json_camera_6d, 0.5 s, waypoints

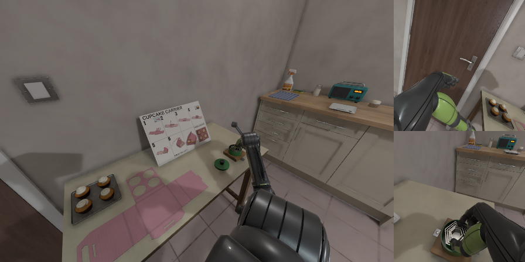R 242 96 807, -34 54 77, 75 -33 57, 19, tips 15 23 124, 15 69 125, 7 45 63, -10 43 56, -22 42 51. L -484 325 72, 11 -5 99, 97 24 -10, 96, tips 15 12 123, 21 -106 124, 4 -106 125, -13 -107 122, -28 -104 102. Base. Head -51 31. Camera 562, 0 -86 -51
{"right": {"position": [0.242, 0.096, 0.807], "rotation": [-0.561, -0.775, 0.292, 0.754, -0.333, 0.566], "gripper": 0.019, "thumb": [0.015, 0.023, 0.124], "index": [0.015, 0.069, 0.125], "middle": [0.007, 0.045, 0.063], "ring": [-0.010, 0.043, 0.056], "little": [-0.022, 0.042, 0.051]}, "left": {"position": [-0.484, 0.325, 0.072], "rotation": [0.234, -0.969, -0.077, 0.966, 0.241, -0.098], "gripper": 0.096, "thumb": [0.015, 0.012, 0.123], "index": [0.021, -0.106, 0.124], "middle": [0.004, -0.106, 0.125], "ring": [-0.013, -0.107, 0.122], "little": [-0.028, -0.104, 0.102]}, "base": [0.000, 0.000, 0.000], "head": [-0.893, 0.538]}

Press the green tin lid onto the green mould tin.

{"right": {"position": [0.230, 0.098, 0.789], "rotation": [-0.593, -0.758, 0.273, 0.723, -0.351, 0.596], "gripper": 0.027, "thumb": [0.015, 0.018, 0.124], "index": [0.015, 0.076, 0.125], "middle": [0.006, 0.044, 0.074], "ring": [-0.010, 0.041, 0.063], "little": [-0.021, 0.039, 0.058]}, "left": {"position": [-0.484, 0.325, 0.072], "rotation": [0.232, -0.970, -0.077, 0.966, 0.239, -0.098], "gripper": 0.096, "thumb": [0.015, 0.012, 0.123], "index": [0.021, -0.106, 0.124], "middle": [0.004, -0.106, 0.125], "ring": [-0.013, -0.107, 0.122], "little": [-0.028, -0.104, 0.102]}, "base": [0.000, 0.000, 0.000], "head": [-0.891, 0.539]}
